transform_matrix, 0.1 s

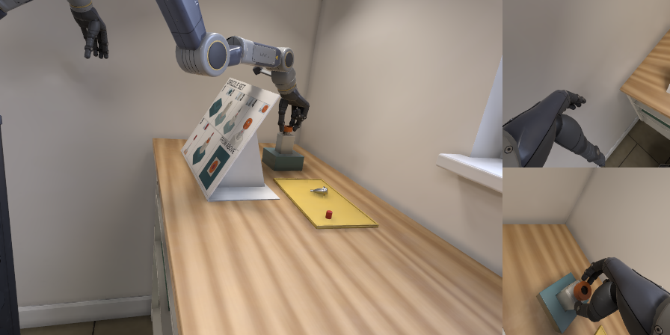R 673 -339 975, 0 1 -100, 95 -31 0, 42, tips 15 18 124, 24 75 125, 6 75 125, -10 41 63, -22 40 57. L 387 199 1131, 0 0 -100, -91 -42 0, 96, tips 15 12 123, 21 -106 124, 4 -106 125, -13 -107 122, -28 -104 102. Base. Camera -421 -699 1184, 88 38 -30, 43 -90 12
right matrix: 0.306 0.952 -0.001 0.673 0.952 -0.306 0.006 -0.339 0.005 -0.003 -1.000 0.975; gripper: 0.042; thumb: 0.015 0.018 0.124; index: 0.024 0.075 0.125; middle: 0.006 0.075 0.125; ring: -0.010 0.041 0.063; little: -0.022 0.040 0.057
left matrix: 0.420 -0.907 -0.001 0.387 -0.907 -0.420 -0.005 0.199 0.004 0.003 -1.000 1.131; gripper: 0.096; thumb: 0.015 0.012 0.123; index: 0.021 -0.106 0.124; middle: 0.004 -0.106 0.125; ring: -0.013 -0.107 0.122; little: -0.028 -0.104 0.102
base: 0.000 0.000 0.000

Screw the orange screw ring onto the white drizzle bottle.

right matrix: 0.637 0.771 0.000 0.674 0.771 -0.637 0.006 -0.339 0.004 -0.004 -1.000 0.975; gripper: 0.040; thumb: 0.016 0.020 0.124; index: 0.024 0.073 0.125; middle: 0.006 0.073 0.125; ring: -0.010 0.040 0.065; little: -0.022 0.040 0.058
